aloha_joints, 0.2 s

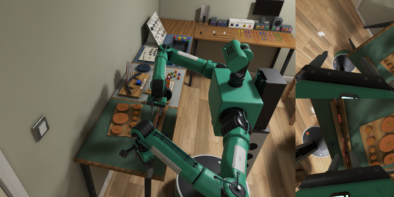R joints 101 21 -93 111 -81 87 9, 472 0 176, 1 0 -100, 99 -16 1, 35. L joints 120 74 -101 106 103 -105 66, 499 457 284, 0 0 -100, 55 -84 0, 110. Torso joints 573. Base. Camera 424 1045 1116, 8 -78 -62, -99 -10 1
[2.100, 1.293, -1.767, 1.842, 1.795, -1.831, 1.146, 1.00, 1.761, 0.359, -1.632, 1.939, -1.418, 1.511, 0.159, 0.32, 0.573, 0.000, 0.000, 0.000]

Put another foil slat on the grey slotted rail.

[2.100, 1.292, -1.767, 1.842, 1.795, -1.831, 1.146, 1.00, 1.759, 0.363, -1.633, 1.937, -1.419, 1.511, 0.153, 0.32, 0.573, 0.000, 0.000, -0.001]
